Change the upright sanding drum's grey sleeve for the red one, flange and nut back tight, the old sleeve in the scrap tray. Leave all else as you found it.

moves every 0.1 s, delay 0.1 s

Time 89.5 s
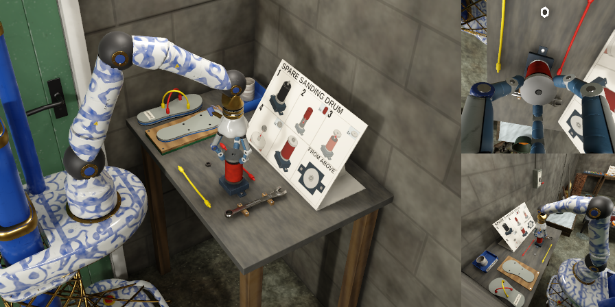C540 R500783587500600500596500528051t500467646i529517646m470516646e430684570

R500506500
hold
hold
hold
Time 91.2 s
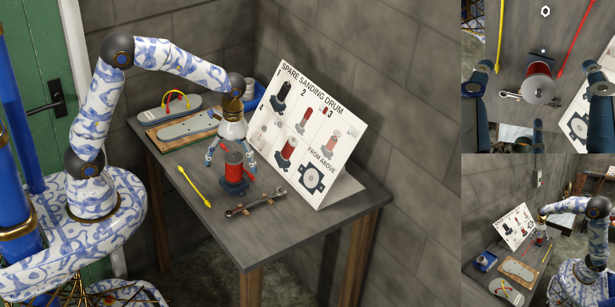C540 R500784587500600500595500530142t500420647i569540647m430540647e430684570

R497500522500470500500t500508499i492495499m509495499
R496513531499464500500t500506499i492495499m509495499
R492521535499462500500t500505500i490494500m510494500
R486526534500461500500t500505500i490494500m511494500
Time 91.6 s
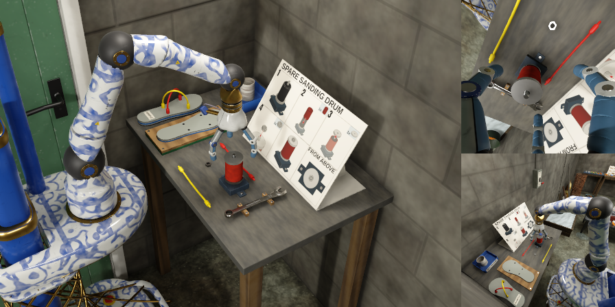C540 R499783595500600500577500564117t500434647i558533647m443533646e430685571

R480527529500461500500t500506500i490494500m511493500
R473526522500461500500t500507500i490494500m510494500
R468526517500461500500t500508500i490494500m510494499
R468526513501464500500t500508500i490494496m511494494
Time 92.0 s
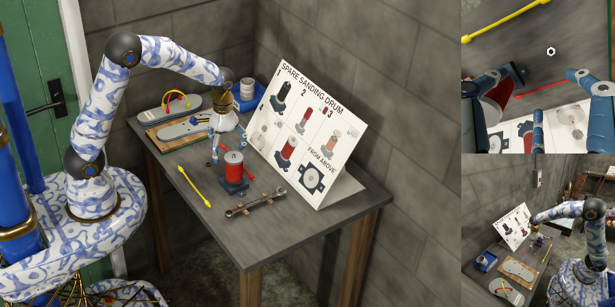C540 R491794607500600499530501595093t500441647i546526647m456526646e432686574

R473525509501468500500t500509500i490494492m510494491
R484521505500475500500t500509500i489494488m511494488
R494517502500483500500t500510497i490494490m510494492
R499510500500492501500t500512492i490494494m510494495
